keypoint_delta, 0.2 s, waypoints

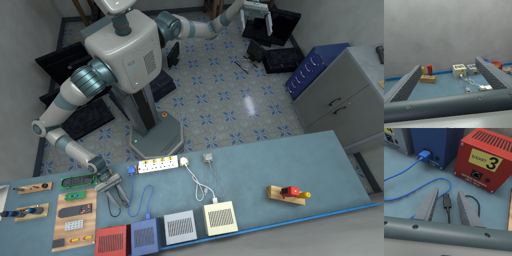R -355 1105 44, 46 55 -69, -83 0 -56, 45. L 334 601 808, -3 7 -100, -99 -11 2, 128. Base. Camera 1150, 3 91 42, 100 -3 0

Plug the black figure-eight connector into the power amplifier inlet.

R500503500501501499501501499 L500500500500500500500500500 B500500500
